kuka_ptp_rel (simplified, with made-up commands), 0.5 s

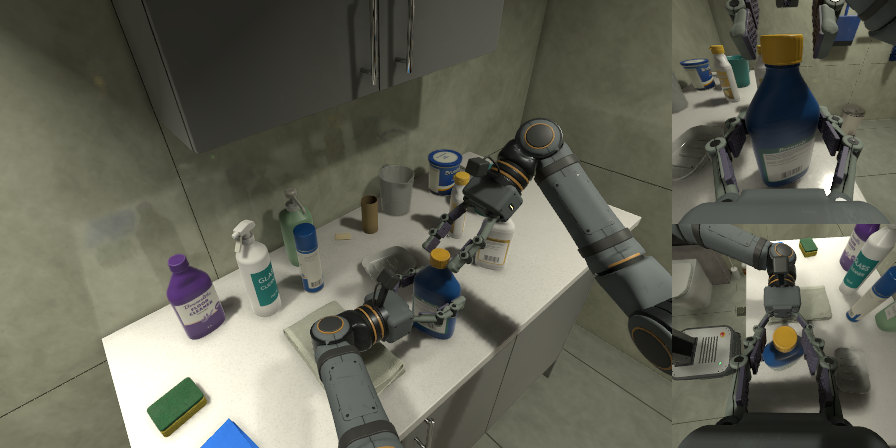R joints 54 25 68 75 -113 -65, 608 -231 194, 9 77 -63, 99 -12 -1, 48. L joints 66 -21 9 80 -72 77, 610 -230 107, -6 -99 -10, -100 6 0, 81. Torso joints 581. Camera 306 169 631, 68 -43 -60, -58 -81 -8

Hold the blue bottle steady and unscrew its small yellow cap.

R: PTP_REL {A1 -10.06, A2 3.13, A3 20.55, A4 -5.02, A5 10.15, A6 22.60}
L: PTP_REL {A1 0.10, A2 0.01, A3 -0.18, A4 0.07, A5 0.00, A6 -0.10}
L: GRIP(72.0)
